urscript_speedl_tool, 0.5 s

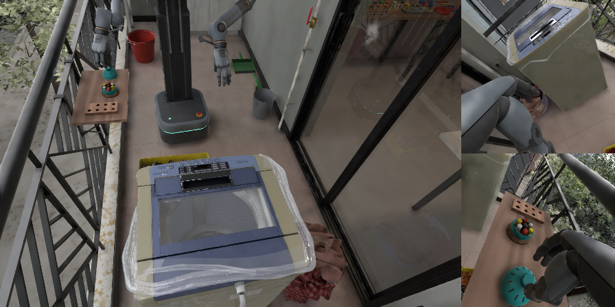R -588 865 1284, 1 100 0, -21 0 -98, 42, tips 17 18 123, 26 76 124, 6 77 124, -13 40 67. L 11 824 1175, 0 100 0, -29 0 96, 96, tips 17 13 122, 29 -106 123, 6 -107 125, -18 -107 121. Base. Camera 1770, 7 77 63, 100 -9 0

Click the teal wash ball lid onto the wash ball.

speedl(in_tool([-0.006, -0.005, 0.051, 0.00, 0.00, 0.00]), a=5) # right
rq_move(166) # right
set_thumb([0.000, 0.021, -0.003]) # right
set_index([-0.001, -0.010, -0.001]) # right
set_middle([0.000, -0.010, -0.002]) # right
set_ring([0.000, 0.001, -0.002]) # right
speedl(in_tool([0.000, 0.000, 0.000, 0.00, 0.00, 0.00]), a=5) # left
rq_move(0) # left
set_thumb([0.000, 0.000, 0.000]) # left
set_index([0.000, 0.000, 0.000]) # left
set_middle([0.000, 0.000, 0.000]) # left
set_ring([0.000, 0.000, 0.000]) # left
set_base([0.000, 0.000, 0.000])
